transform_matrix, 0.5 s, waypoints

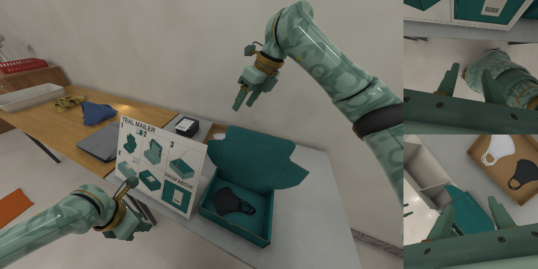R 537 -237 1126, 21 20 -96, 41 -91 -10, 60. L 353 134 848, 11 -29 -95, -75 -65 11, 40. Base. Head -12 40. Camera 168 -17 1337, 75 -16 -64, -21 -98 0
right matrix: 0.889 0.408 0.209 0.537 0.370 -0.907 0.199 -0.237 0.271 -0.100 -0.957 1.126; gripper: 0.060
left matrix: 0.655 -0.747 0.112 0.353 -0.696 -0.655 -0.295 0.134 0.294 0.115 -0.949 0.848; gripper: 0.040
base: 0.000 0.000 0.000
head: -0.209 0.698

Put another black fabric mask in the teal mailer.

right matrix: 0.888 0.408 0.211 0.536 0.369 -0.908 0.200 -0.237 0.273 -0.100 -0.957 1.126
left matrix: 0.655 -0.747 0.112 0.353 -0.696 -0.655 -0.294 0.134 0.293 0.114 -0.949 0.848
base: 0.024 -0.016 0.123
